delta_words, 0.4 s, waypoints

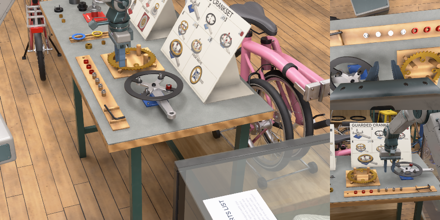R -143 886 1682, 0 100 0, -35 0 94, 33. Base. Camera 985, 1 54 84, 100 -1 0

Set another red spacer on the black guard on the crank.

R left 101 down 13 away 70 tipaway 0 B500500500
